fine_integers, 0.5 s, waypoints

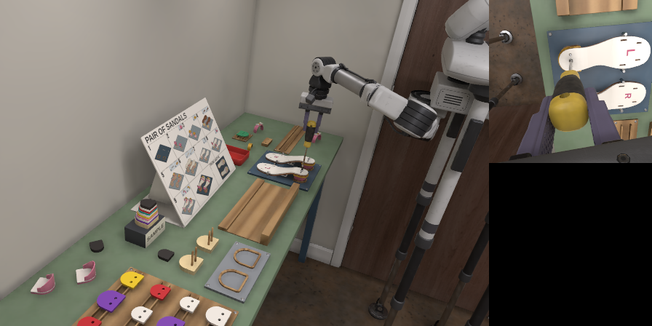R 600 153 224, 0 0 -100, 99 14 0, 31. Base. Camera 373 1486 761, 29 -83 -47, -92 -38 11
60043,15314,22407,20582,23671,20,3089,0,0,0

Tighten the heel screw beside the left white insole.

60084,15422,21955,29477,10914,-99,2156,0,-1,0
